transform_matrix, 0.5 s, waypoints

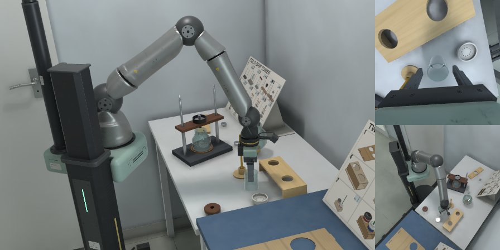R 186 -478 68, 0 0 -100, -96 -27 0, 76. Base. Camera -1237 -926 954, 82 40 -41, 40 -91 -9
matrix: 0.270 -0.963 -0.003 0.186 -0.963 -0.270 0.004 -0.478 -0.005 0.002 -1.000 0.068; gripper: 0.076
base: 0.000 0.000 0.000

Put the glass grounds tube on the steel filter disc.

matrix: 0.270 -0.963 -0.003 0.187 -0.963 -0.270 0.002 -0.478 -0.003 0.002 -1.000 0.057; gripper: 0.038
